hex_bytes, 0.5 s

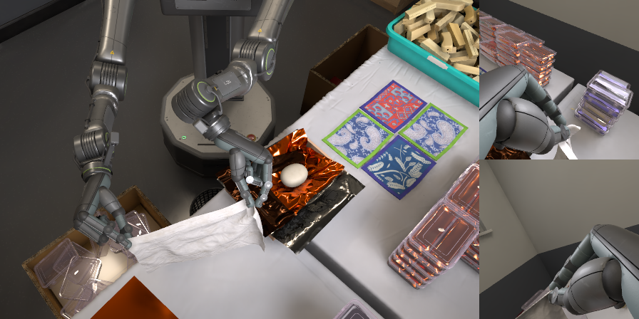R -213 798 318, 72 31 -62, -53 -34 -78, 0, tips 15 47 149, 20 60 149, 7 54 74, -12 51 67, -26 50 60. L 45 795 413, 5 69 -72, -100 0 -7, 0, tips 18 -53 147, 19 -69 149, 8 -53 74, -12 -51 66, -26 -50 60. Camera 1842, 2 84 55, 100 -2 0

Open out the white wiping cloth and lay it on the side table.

800800800800800800FFF800800800800800800800800800800800800800800800800800800800800800FFF800800800800800800800800800800800800800800800
